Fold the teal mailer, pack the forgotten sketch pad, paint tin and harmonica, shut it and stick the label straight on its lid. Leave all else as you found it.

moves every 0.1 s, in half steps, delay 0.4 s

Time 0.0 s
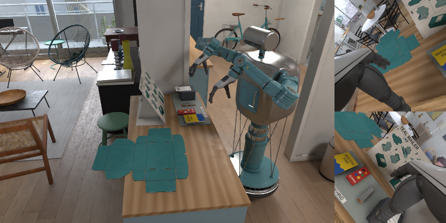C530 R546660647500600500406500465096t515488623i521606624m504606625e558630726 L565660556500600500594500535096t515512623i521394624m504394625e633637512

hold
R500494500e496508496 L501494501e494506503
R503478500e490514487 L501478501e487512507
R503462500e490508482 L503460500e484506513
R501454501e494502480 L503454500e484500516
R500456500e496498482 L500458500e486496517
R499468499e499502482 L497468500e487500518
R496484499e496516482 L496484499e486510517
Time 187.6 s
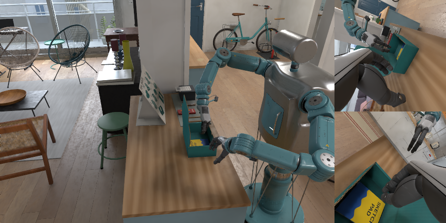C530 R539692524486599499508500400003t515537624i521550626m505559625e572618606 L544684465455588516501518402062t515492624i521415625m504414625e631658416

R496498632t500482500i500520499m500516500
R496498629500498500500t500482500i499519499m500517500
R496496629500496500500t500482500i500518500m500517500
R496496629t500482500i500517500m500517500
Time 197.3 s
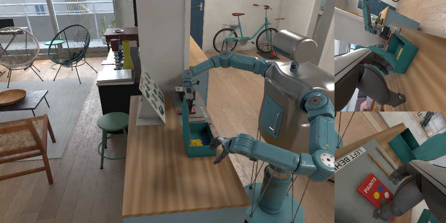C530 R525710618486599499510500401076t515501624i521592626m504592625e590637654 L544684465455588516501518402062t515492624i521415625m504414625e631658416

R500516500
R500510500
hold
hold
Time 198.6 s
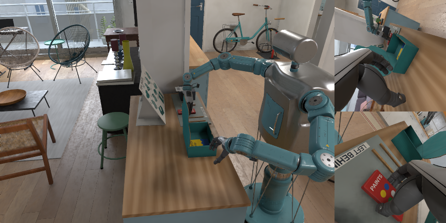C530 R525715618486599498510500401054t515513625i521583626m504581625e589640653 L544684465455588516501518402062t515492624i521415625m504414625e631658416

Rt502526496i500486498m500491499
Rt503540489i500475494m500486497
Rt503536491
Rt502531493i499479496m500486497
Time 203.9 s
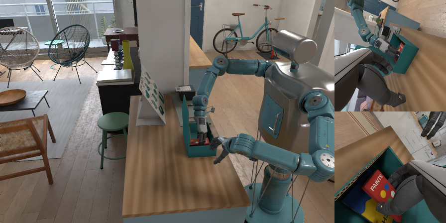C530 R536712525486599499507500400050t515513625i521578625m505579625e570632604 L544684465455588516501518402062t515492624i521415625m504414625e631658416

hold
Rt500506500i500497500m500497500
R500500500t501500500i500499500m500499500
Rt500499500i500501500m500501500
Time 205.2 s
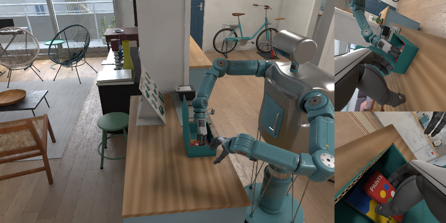C530 R536714525486599499507500400061t515508625i521584625m504584626e570633604 L544684465455588516501518402062t515492624i521415625m504414625e631658416

R500482500
R503452500
R508420503
R520400508
R518410535
R510446581500498500500
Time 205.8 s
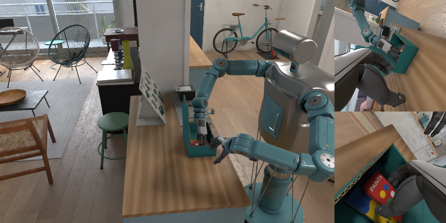C530 R536711525486599499507500400062t515508625i521585625m504585626e570630604 L544684465455588516501518402062t515492624i521415625m504414625e631658416

R499478617499496499500
R493494634500496497500
R493500640501496499500
R494502641
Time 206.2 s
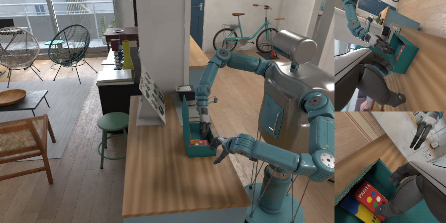C530 R539692530485599499507500400062t515508625i521585625m504586626e574616615 L545684465455588516501518402062t515492624i521415625m504414625e631658416

R494502641500496500500
R493502643501496499500
R491502641501496499500
R487502640
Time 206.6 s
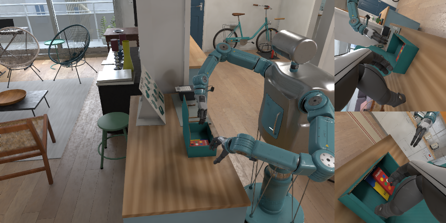C530 R538691559486599498510500401062t515508625i521585625m504586626e582619639 L544684465455588516501518402062t515492624i521415625m504414625e631658416

R483502641501498499500
R480502641
R479504640
R479504640
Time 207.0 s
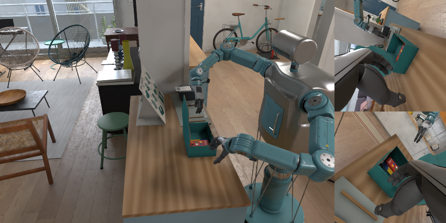C530 R537691590486599498513499401062t515508625i521585625m504586626e593625656 L544684465455588516501518402062t515492624i521415625m504414625e631658416

R479510632e501510501
R482520617
R487542583
R492570542
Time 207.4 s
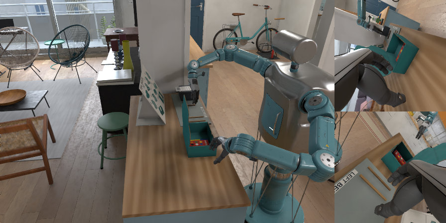C530 R533691620486599497513499401062t515508625i521585625m504586626e599630662 L544684465455588516501518402062t515492624i521415625m504414625e631658416

R494568514
R497536503
hold
hold
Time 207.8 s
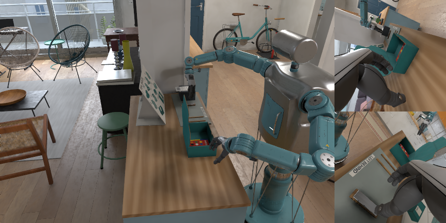C530 R530698642487599497513499401062t515508625i521585625m504586626e596635660 L544684465455588516501518402062t515492624i521415625m504414625e631658416

hold
R501516501500498500500t500504500i500495500m500494500
R504532501t500510500i500489500m500489500
R504536501500498500500t500510500i500488500m500488500
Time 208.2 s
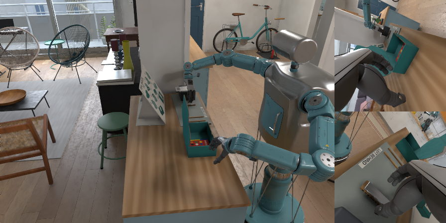C530 R529704642486599498513500401062t515508625i521585625m504586626e595637659 L544684465455588516501518402062t515492624i521415625m504414625e631658416

R503532500500496500500t500510500i500488500m500487500
R503528500t500510500i501488500m500488500
R501524501t500511500i501495500m500494500
R500514500t500500499m500499499
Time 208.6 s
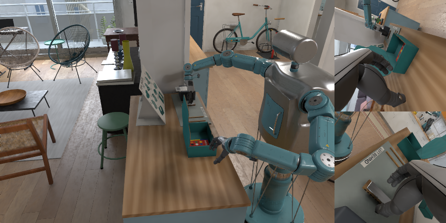C530 R530709643487599498514500401048t515514625i521577625m504578626e595639659 L544684465455588516501518402062t515492624i521415625m504414625e631658416

Rt501510497i499491498m500494498
Rt502520494i499485496m500491497
Rt503530489i499479492m500488496
Rt503533487i499479491m500489496
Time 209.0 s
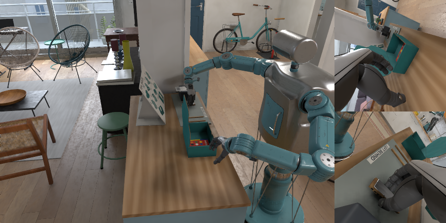C530 R530715643487599498516500401025t515526625i521566626m505566626e594642658 L544684465455588516501518402062t515492624i521415625m504414625e631658416

Rt503530488i499480492
Rt502527490i499482493m500490496
Rt502523492i499485494m500492497
Rt501518495i499488496m500493498
Rt501515496i499490497m501495498
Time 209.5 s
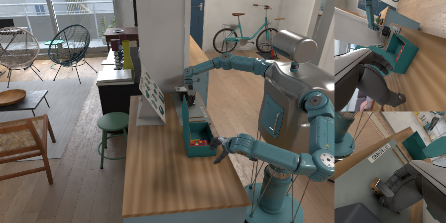C530 R530715643487599498516500401020t515528624i522562625m504563625e594642658 L544684465455588516501518402062t515492624i521415625m504414625e631658416

Rt501512497i499492498m501495499
R500498500t500510498i500494498m500496499
R500490500t500509498m500497499
R500480500
R500474500t501511498
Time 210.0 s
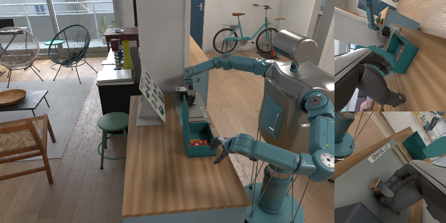C530 R530715643487599498516500401021t515527624i521563625m504563625e594642658 L544684465455588516501518402062t515492624i521415625m504414625e631658416

R500470500t501513497i499493498m500496498
R500450500t501515496i499492498m500495498
R500428500t501514496
R500416500
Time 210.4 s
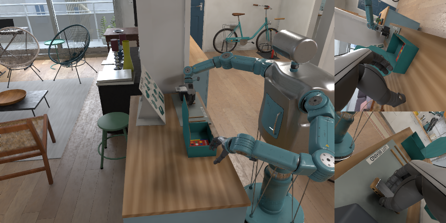C530 R530711643487599498516500401022t515526624i522562625m504563625e594640658 L544684465455588516501518402062t515492624i521415625m504414625e631658416

R500420500t501513497
R500452500500500500500e506476503
R500484500e503488500
Re501494499
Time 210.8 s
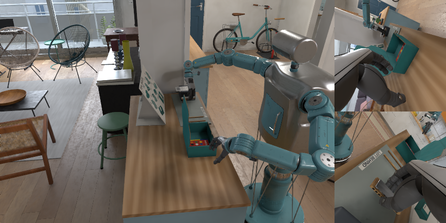C530 R530697643486599498516500401021t515527624i521563625m504563625e597634661 L544684465455588516501518402062t515492624i521415625m504414625e631658416

hold
Rt501512497i500492498
R500500492
R506500449500502500500t501511497i500493498
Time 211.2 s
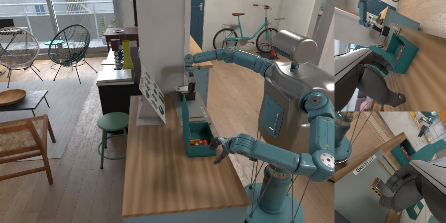C530 R530691643486599498516500401021t515527624i521563625m504563625e598631661 L544684465455588516501518402062t515492624i521415625m504414625e631658416

R514500404500506500500
R517498381500506500500
R517498378500506500500
R516498380499506501500t501513497i499492497
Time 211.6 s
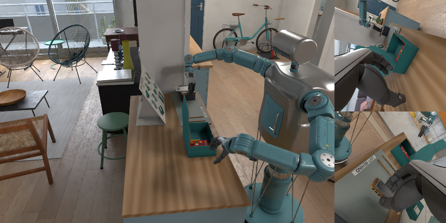C530 R531691638486599498515500401021t515526624i521563626m504563625e598630662 L544684465455588516501518402062t515492624i521415625m504414625e631658416

R516500380499506501500t501514496
R516500380499506499500e472478472
R513500380499504499500t501515496i500491497m500494498
R506500378499502501500t501517496i500490497
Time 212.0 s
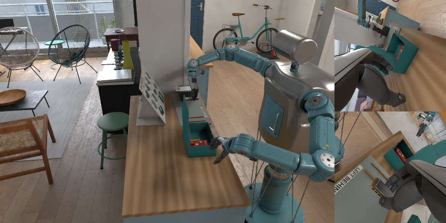C530 R534691613486599499511501401021t515526624i521562625m504563625e599628662 L544684465455588516501518402062t515492624i521415625m504414625e631658416

R500504378499502501500t501518495i499489496m500493497
R497504378t501517495
R496504380t501516496i499490497
R496504383
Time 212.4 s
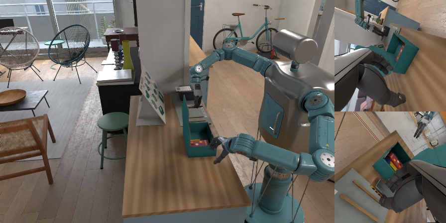C530 R536691586486599500508501400021t515527624i521562625m504563625e591623653 L544684465455588516501518402062t515492624i521415625m504414625e631658416

R496508388
R493524411t501515496m501495498
R492544441i500491497
R494556472t500514496
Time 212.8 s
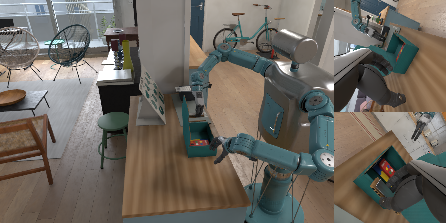C530 R536692560486599500507500400021t515527624i520562625m504562625e580621636 L544684465455588515501518402062t515492624i521415625m504414625e631658416

R496560493t500513497i500492498
R499560501t501514497
R500558503
R500544500
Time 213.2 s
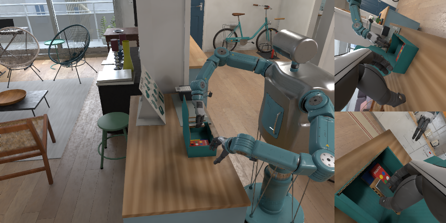C530 R534700546486599499507500400021t515526624i521562625m505563625e574625624 L544684465455588515501518402062t515492624i521415625m504414625e631658416

R500528500t500513497m500495498
R500520500t500511497i500493498m500496498
R500516500t500510497i500494498
R500510500
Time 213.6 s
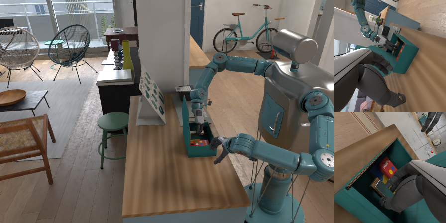C530 R534712546486599499507500400021t515526624i521562625m505563625e573632622 L544684465455588516501518402062t515492624i521415625m504414625e631658416

hold
Rt501516496i500491497m500494498
Rt502519495i499489497
Rt501515496i499492497m500495498
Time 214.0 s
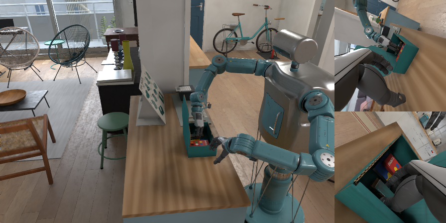C530 R534716546486599499507500400022t515526624i521562625m504563625e573635622 L544684465455588516501518402062t515492624i521415625m504414625e631658416

Rt500505499i500497499m500498499
Rt500499500i501500500m500501500
Rt500498500i500501500m500501500
Rt500498500i500502500m500502500
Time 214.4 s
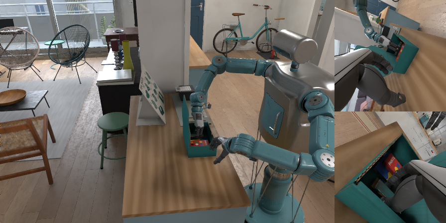C530 R534716546486599499507500400021t515527624i521562625m504563625e573635622 L544684465455588516501518402062t515492624i521415625m504414625e631658416

Rt500498500i500503500m500502500
Rt500495500i500507500m500507500
Rt500490500i500513500m500513500
Rt501486500i500517500m500516500
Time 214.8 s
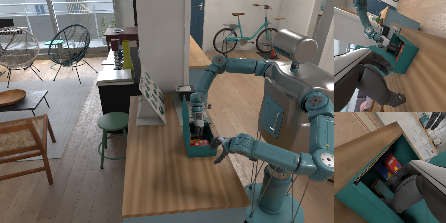C530 R534716546486599499507500400025t515524624i521564625m504565625e573635622 L544684465455588516501518402062t515492624i521415625m504414625e631658416

Rt501488500i500516500m500514500
Rt501491500i500512500
Rt500494500i499508499
Rt500495500
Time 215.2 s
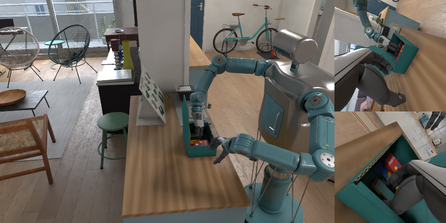C530 R534716546486599499507500400047t515515624i521577625m504577625e573635622 L544684465455588516501518402062t515492624i521415625m504414625e631658416

hold
Ri500501500
Rt500499499
R500496500i500499500
